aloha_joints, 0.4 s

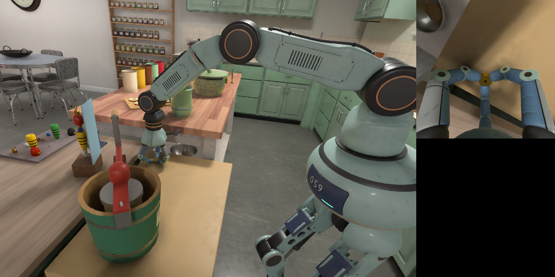R joints 33 66 60 7 47 -111, 512 -355 703, 0 0 -100, 28 96 0, 17, tips 0 -17 131, 14 8 132, -14 7 131. Torso joints 247. Base. Camera 546 390 1189, -28 -85 -45, -96 28 7
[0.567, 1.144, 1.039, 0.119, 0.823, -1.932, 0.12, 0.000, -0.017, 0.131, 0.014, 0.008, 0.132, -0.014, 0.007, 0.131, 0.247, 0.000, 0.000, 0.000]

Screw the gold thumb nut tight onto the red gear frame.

[0.563, 1.042, 1.134, 0.117, 0.831, -1.974, 0.01, 0.000, -0.010, 0.127, 0.003, 0.002, 0.124, -0.003, 0.002, 0.125, 0.247, 0.000, 0.000, 0.000]
